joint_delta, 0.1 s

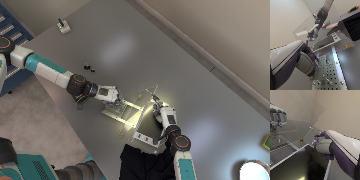R joints 75 45 -107 89 -9 16 108, 522 -45 57, -10 57 -82, 70 62 35, 0, tips 33 78 94, 30 111 115, 5 29 74, -8 26 68, -19 29 65. L joints 66 66 -100 126 18 -20 55, 409 100 70, 17 -30 -94, -66 67 -33, 0, tips 21 -44 80, 19 -43 116, 6 -36 87, -9 -31 78, -20 -32 71. Torso joints 495. Camera 362 -181 886, 18 32 -93, 76 -64 -8

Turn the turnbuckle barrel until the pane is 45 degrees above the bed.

R510458498439507526511500t501500500i499498501m500500500r500500500l501500500 L489496502492491499503500t500499500i499499500m501500500r500500500l500500501
